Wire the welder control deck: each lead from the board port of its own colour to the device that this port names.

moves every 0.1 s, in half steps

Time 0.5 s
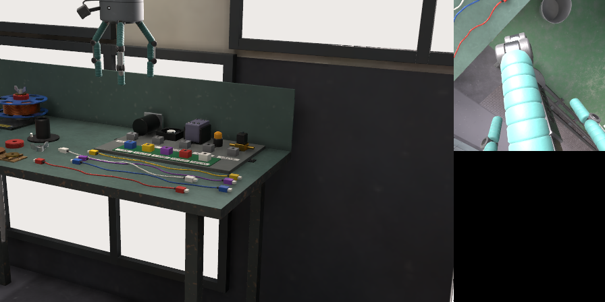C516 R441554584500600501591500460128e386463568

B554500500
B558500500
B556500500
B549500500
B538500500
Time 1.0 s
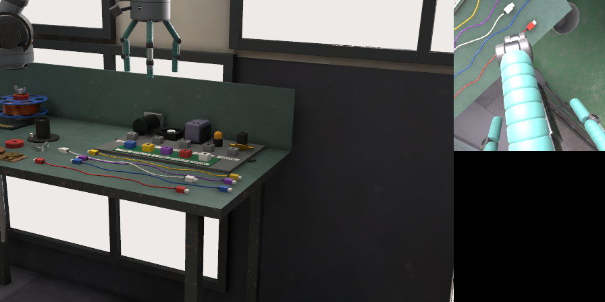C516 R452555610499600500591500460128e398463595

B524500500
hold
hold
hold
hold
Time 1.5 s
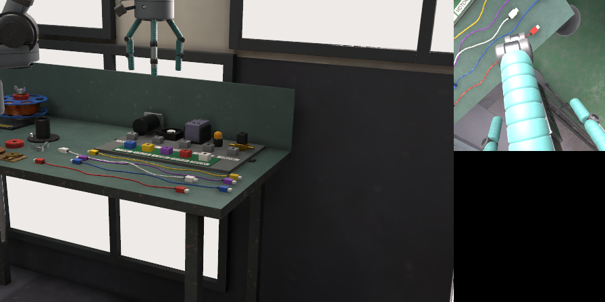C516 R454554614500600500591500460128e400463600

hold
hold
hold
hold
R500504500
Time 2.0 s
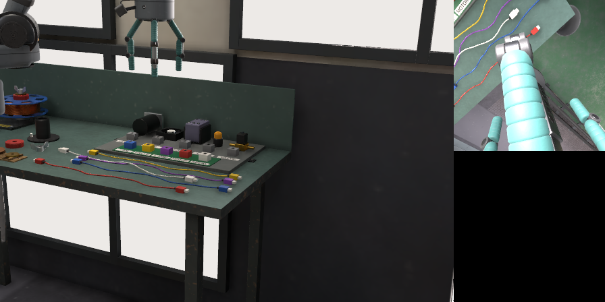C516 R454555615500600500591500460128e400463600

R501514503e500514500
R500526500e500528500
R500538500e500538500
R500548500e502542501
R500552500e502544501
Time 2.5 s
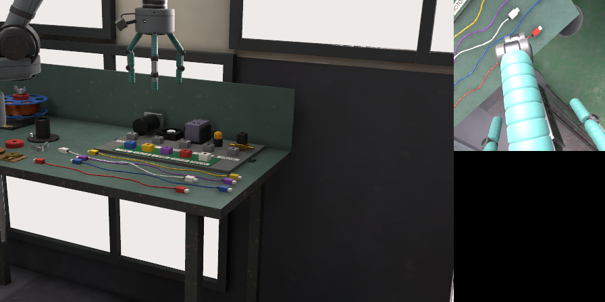C516 R454565615499600500591500460128e400470601

R500548500e500542500
R500542500e500540500
R498538499e500540500
R500538500e498540499
R500540500e500542500
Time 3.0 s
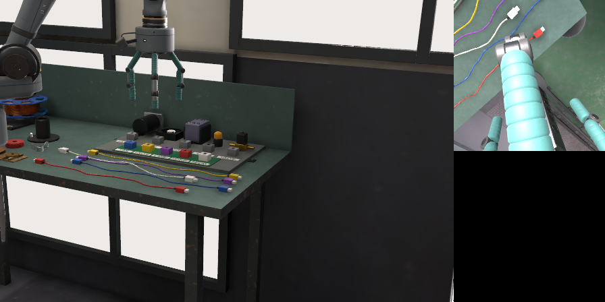C516 R454576615500600500591500460128e400482601

R500542500e500542500
R500542500e500542500
R500540500e500542500
R500540500e500542500
R500542500e500542500
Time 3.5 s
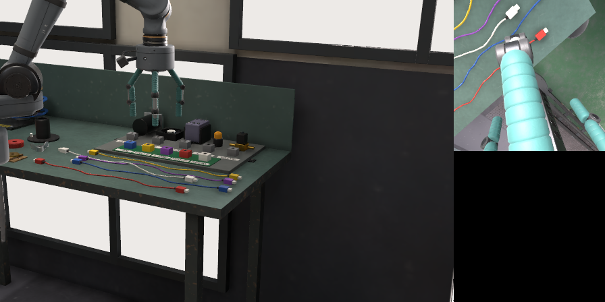C516 R454588615500600500591500460128e400493601

R500538500e498542499
R500530500e496540498
R500516500e496526498
hold
hold
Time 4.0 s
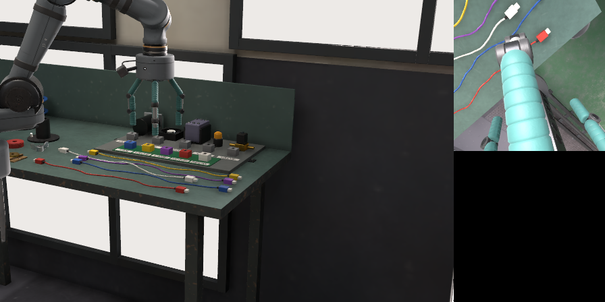C516 R454593615500600500591500460128e400501600

hold
hold
R500502500
R503506504499498497460
R506518514496492494460
R509526522493486487460
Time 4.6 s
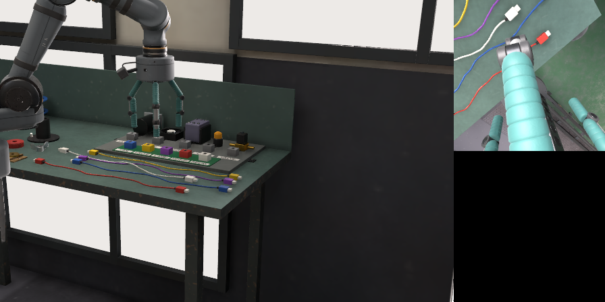C516 R455594616502600499592498462122e400501602

R509526522488480480460
R508520520485476477460
R505518516484476478460
R505518516484476478464
R507520517482476477500
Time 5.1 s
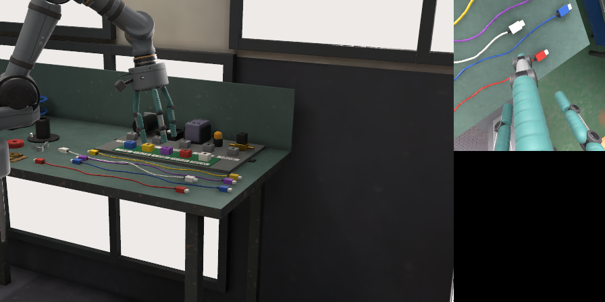C516 R457601621522597488596476484078e393501609

R507518517481476479500
R504518518481476481500
R505520516479478480500
R507520517476478481500
R506520519476478481500
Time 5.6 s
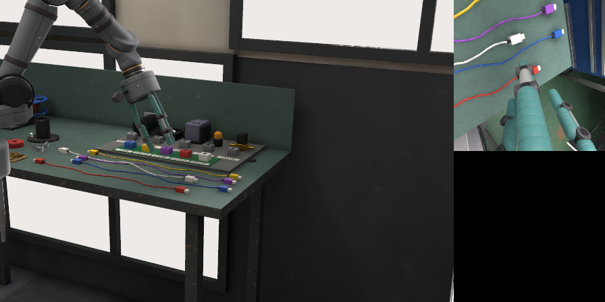C516 R458606626543588478591459511060e389503619

R507520517476480481500
R506520514475480483500
R506520514475480483500
R506520514473482482500
R507520517472484484500
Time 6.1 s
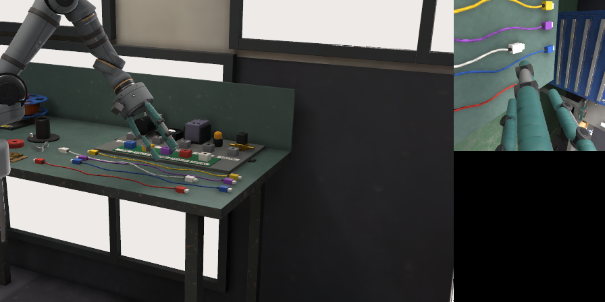C516 R460612630561573469579451538060e388509632

R509520518471484483500
R509520518471484483500
R508524520472484485500
R511528523472486485500
R512532524477490488500
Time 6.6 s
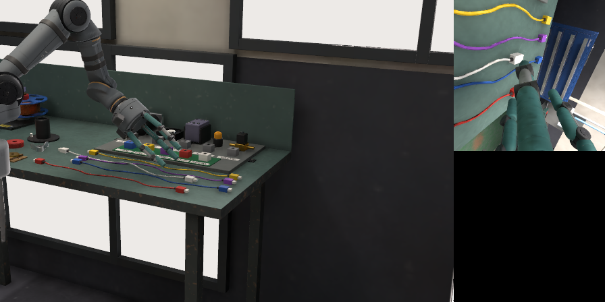C516 R462618635575554461565455561060e392523648

R513534527488494494500
R510526521
R504512509
hold
hold
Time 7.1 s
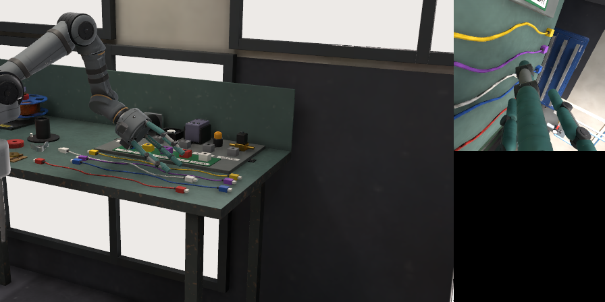C516 R464623640577550460562457566060e393531654

hold
R514506491500498500474
R528512485
R536518478500496500500
R536520478500494500500
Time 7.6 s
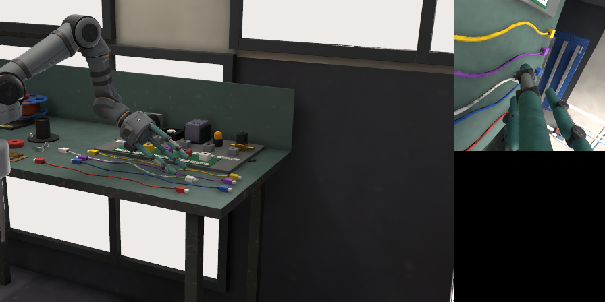C516 R469625637578550462561457567045e398533652

R529520483500494500500
R522518489
R514516494
R509514496
R506510496
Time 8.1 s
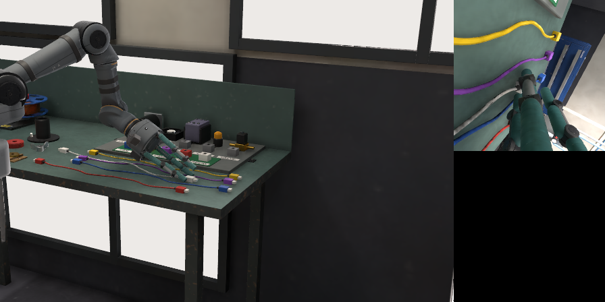C516 R475630634579550463559457568034e404537650

R504506497
R504506497
hold
R504506497502498501490
R504506497502498501490
R505506498499500502490
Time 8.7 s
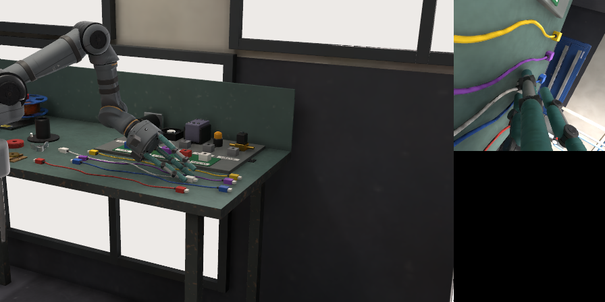C516 R475631633579550464559456568030e404537650

R506506501500500500470
R502502501500500500500
hold
hold
hold
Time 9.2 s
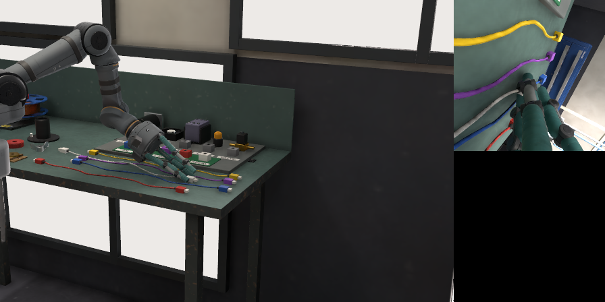C516 R475631633579550464559457568021e405537650

R500494500
R500482500
R500472500
R500464500
R498468499
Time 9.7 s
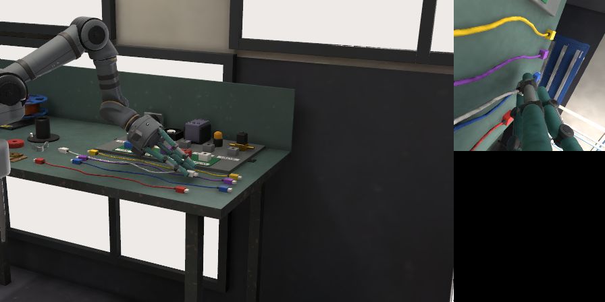C516 R475626634579550464559457569021e403533648

hold
hold
hold
R502500501
hold
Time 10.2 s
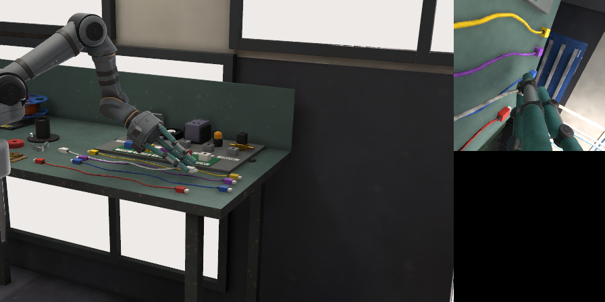C516 R475624633579550464559457568021e402531647

R501498503503500499500
R502494514510506498500
R502488526518510496500
R502488528525516495500
R502490521529518492500
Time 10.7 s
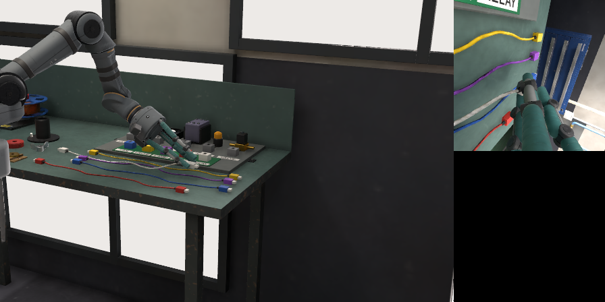C516 R476622638577552464562447558021e400529648

R503490517530518493500
R503492517532518494500
R503492517532520494500
R503492517530520493500
R503492515530520493500
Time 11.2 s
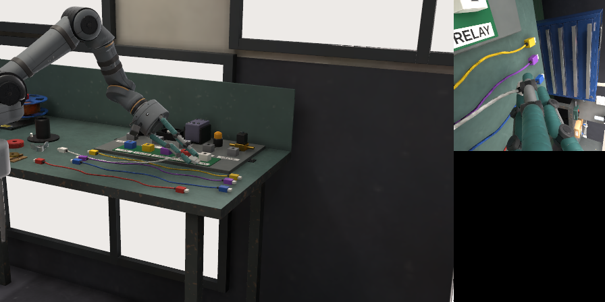C516 R476619642575557466566430528021e398527647

R502492514530522493500
R502490514530522493500
R503492517530522493500
R503492517530522495500
R502492514528522494500
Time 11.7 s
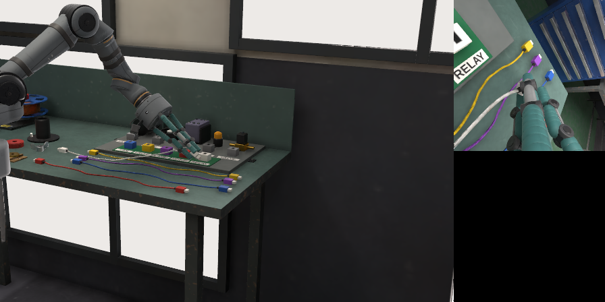C516 R477617647571562468563423489021e397525646

R502492514528522494500
R503492515530522495500
R503492515530524495500
R503492515528524494500
R503492517528524494500
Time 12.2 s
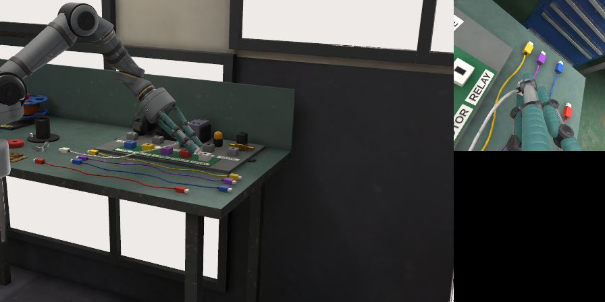C516 R478615651568567469552427456021e397524645

R503492517528524494500
R502492514528524494500
R502494514527524496500
R503494515527526496500
R503494515527526496500
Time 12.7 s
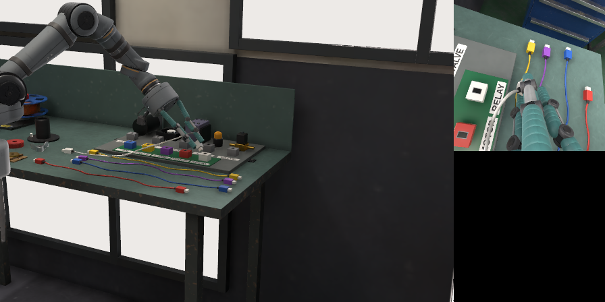C516 R478613655564571471534440428021e397524645

R503494515527526496500
R502494514527526496500
R502494514525526495500
R503494515525526495500
R503494517525528495500
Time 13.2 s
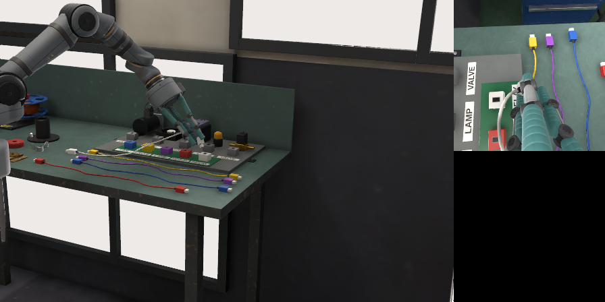C516 R479612659560575473511459410021e397525645

R503494515525528495500
R503496515525528495500
R502496514524528497500
R503496515524528497500
R503496517524528497500
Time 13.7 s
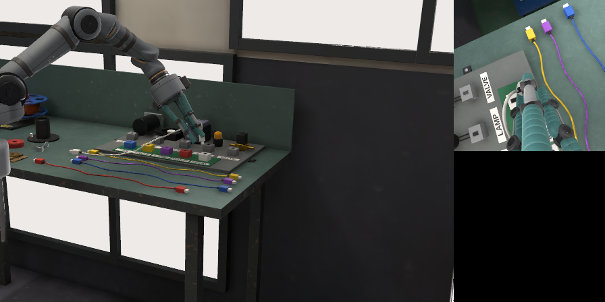C516 R480610664556579475484481403021e399526646

R503498517524528497500
R503498515524528497500
R503498515524530497500
R503498515521530498500
R501500516521530498500
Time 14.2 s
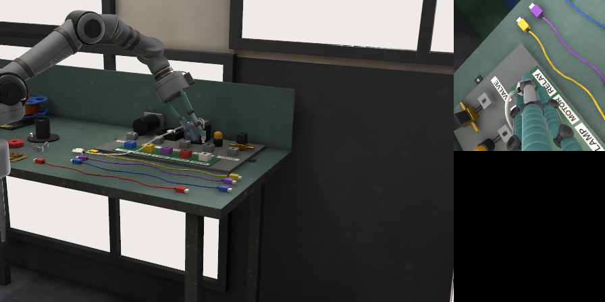C516 R481610668552582477460500409021e401529647

R501502516521530498500
R503502517521530498500
R504506518521530498500
R503512520521530498500
R502518523519528498500
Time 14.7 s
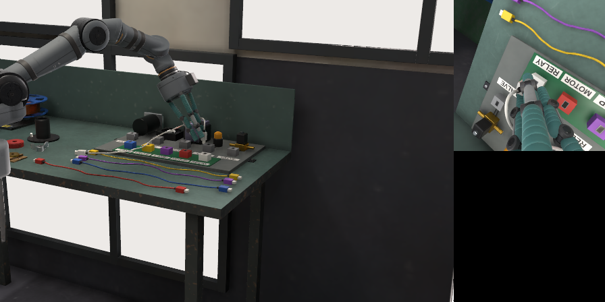C516 R481612673547586479433520428021e403534649

R502524523512516499500
R502530519505506498500
R501526512
R501518507
R501510503
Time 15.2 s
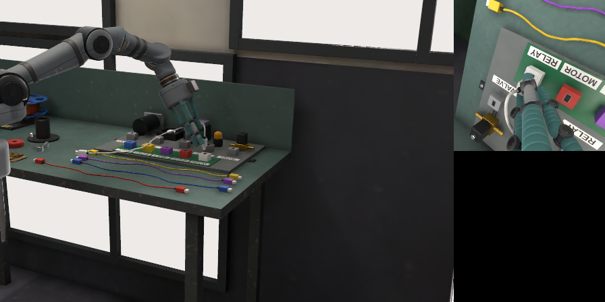C516 R481618677547586480430523432021e405540652

hold
hold
hold
R499506497500506500500
R500514496500512500500
R503514495
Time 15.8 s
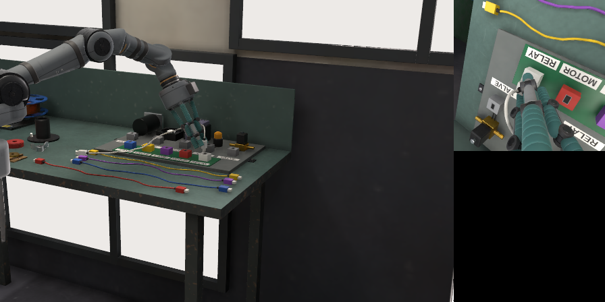C516 R481620676546586478427523436021e406543652

R505510496
R504506493
R504508493
R505508496498496499500
R504508497498492499500
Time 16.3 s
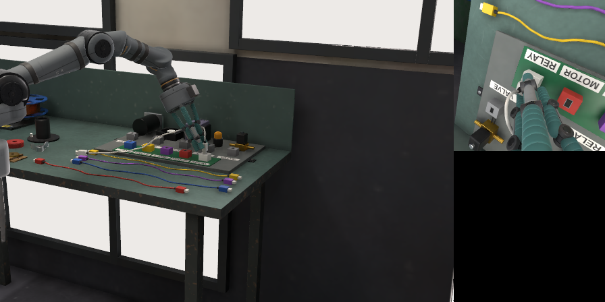C516 R482621675547586478427523435021e406543652

R501510498500494500500
R500510500500500500500
R500510500499510502500
R501512498499516502500
R502514496501512503500
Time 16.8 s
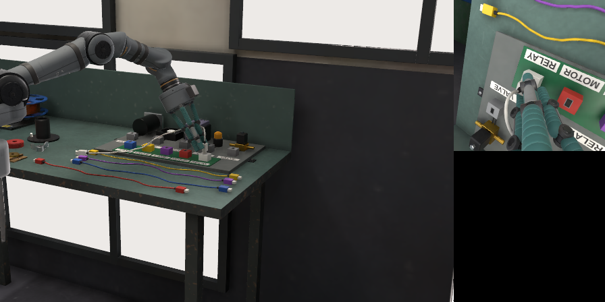C516 R482621676547585476425524438021e406545653

R505514496
R503514495499496502500
R502516496499492502500
hold
hold
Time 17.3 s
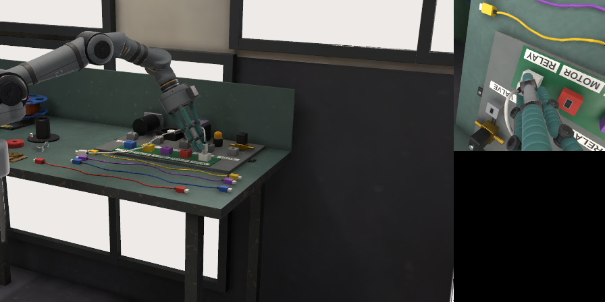C516 R482622676548585478427524437021e406544653

hold
R501508498
R500502500499500502510
hold
hold
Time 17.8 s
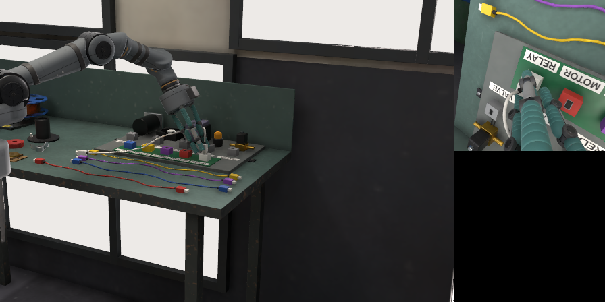C516 R482622675547585477426523437031e406544653

hold
R500498500502496501500
R501498498502484501500
R498498495500470500500
R496498495500464500500
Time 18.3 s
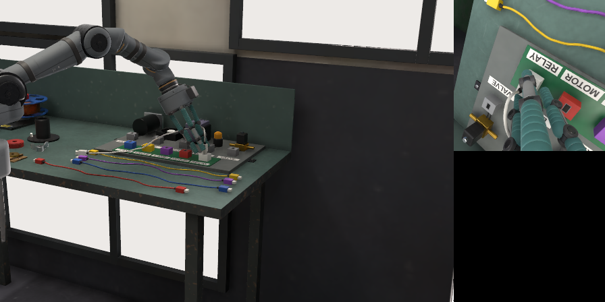C516 R482622675549586483434524428031e404539650

R497498496500462500505
R501500494500462500500
R501500494501462503500
R500498496501462503500
R501498494502464501500
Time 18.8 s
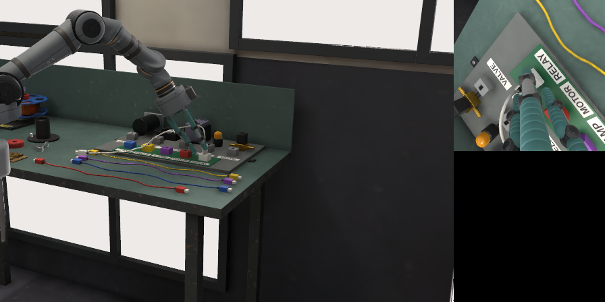C516 R482621674551586504467524409036e402529643

R501500494500464500500
R503500495500462500500
R502500496501462503500
R503500495501462503500
R505500496501462503500
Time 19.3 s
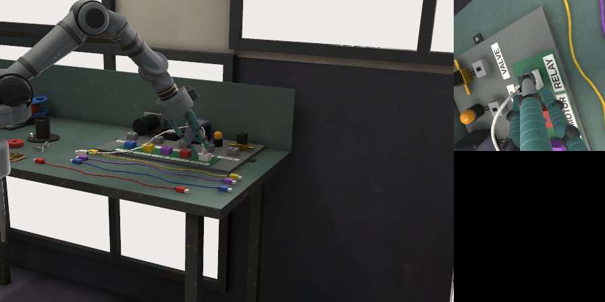C516 R482621673547586520497524403036e408521633

R503502495501462503500
R503500495501462503500
R503500495501462503494
R502500496501462503500
R500500500503462504500
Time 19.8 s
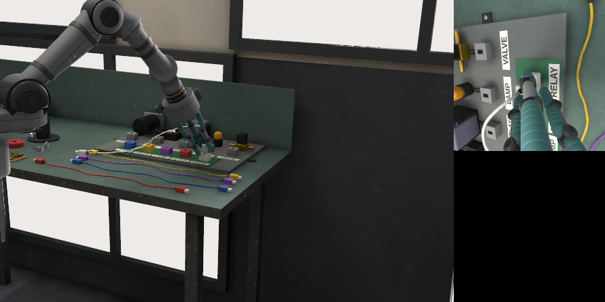C516 R483621671536587535533523408030e420519619

R500500500503460504500
R500500500503460504500
R501498503503460504500
R501498503502464501500
R501500503502478501500
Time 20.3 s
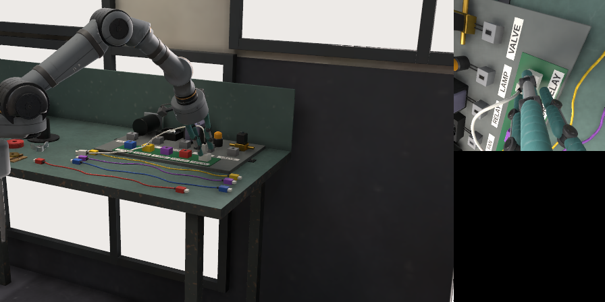C516 R484621671521587545561524425030e428526608

R499500502
hold
R500500500500498500470
hold
hold
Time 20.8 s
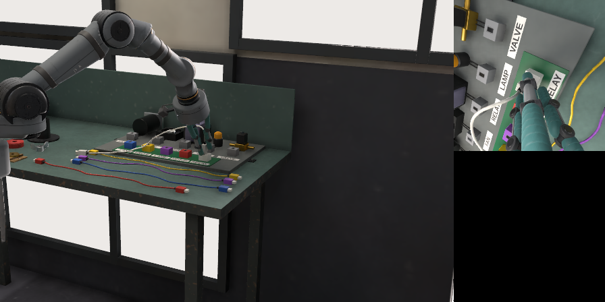C516 R484621671520587546563525426020e429527607

hold
hold
hold
R500498500
R500494500
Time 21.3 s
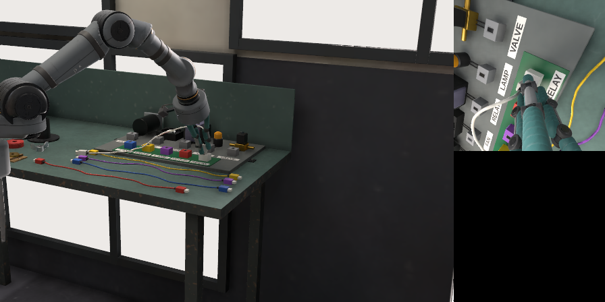C516 R484621671520587546563525426017e429527607

R498486499
R498476499
R498466499
R499470497
R502474501
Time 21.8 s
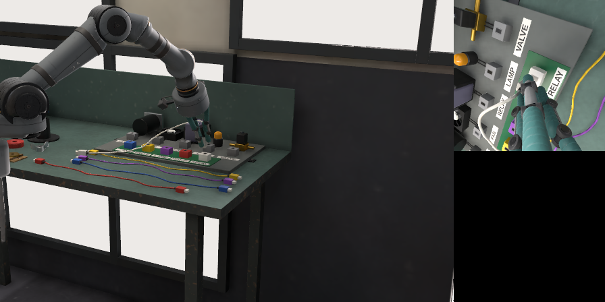C516 R484614671520587546563525426017e427524606

R502484501
hold
hold
hold
R494488508
R486476522
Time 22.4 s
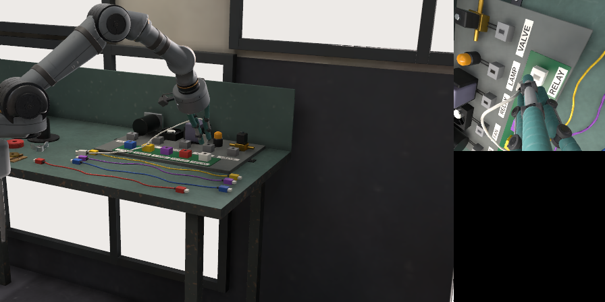C516 R484612671520587546563525426017e426522606

R475478545499502502500
R464488565
R457496579
R452498585
R452502585498502499500
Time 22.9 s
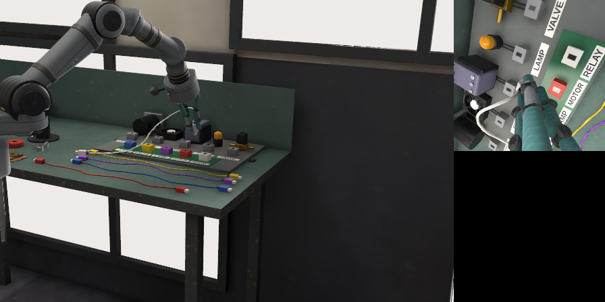C516 R475609687519587545562525426017e420522618

R456508581
R463516569
R472522551500500500500
R482526531
R491526518502500501500
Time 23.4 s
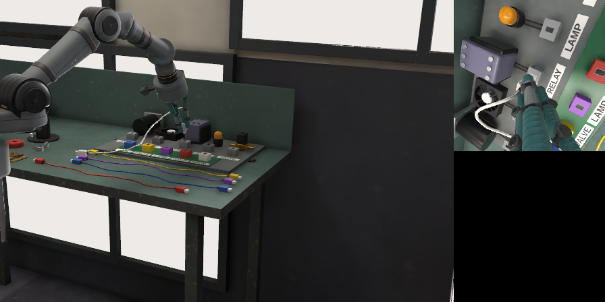C516 R465613705520588544561524425017e415526631

R496524507
R498518504
hold
hold
hold
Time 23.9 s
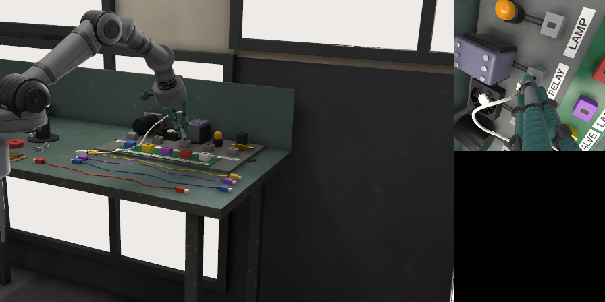C516 R464617706519587545561525425017e416528633

hold
R501506498
R502510496
R504512497
R504510500
R505508503
